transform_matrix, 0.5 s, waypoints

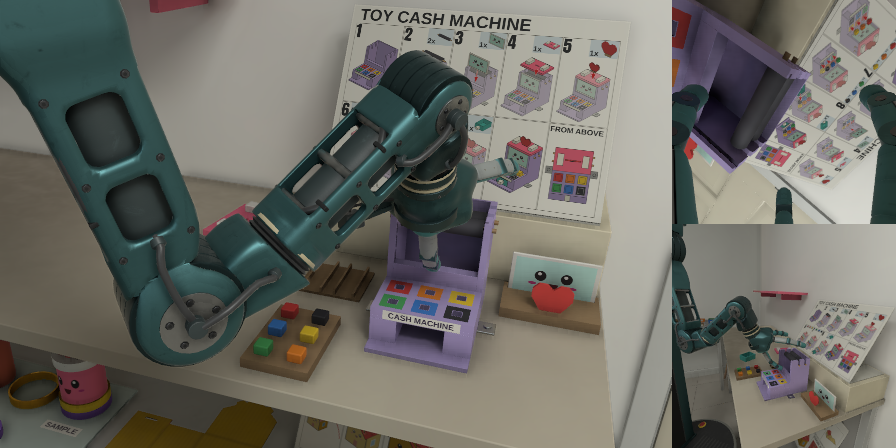R 526 92 167, 70 59 -41, 31 27 91, 148, tips 0 -84 152, 73 42 153, -73 42 152. Base. Camera 31 -450 456, 49 77 -42, 85 -52 3
matrix: -0.644 0.307 0.700 0.526 0.765 0.266 0.587 0.092 -0.006 0.914 -0.406 0.167; gripper: 0.148; thumb: 0.000 -0.084 0.152; index: 0.073 0.042 0.153; middle: -0.073 0.042 0.152
base: 0.000 0.000 0.000

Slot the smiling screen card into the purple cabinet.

matrix: -0.701 0.152 0.696 0.522 0.651 0.536 0.538 0.077 -0.291 0.831 -0.475 0.182; gripper: 0.115; thumb: 0.000 -0.067 0.153; index: 0.055 0.032 0.153; middle: -0.054 0.031 0.153
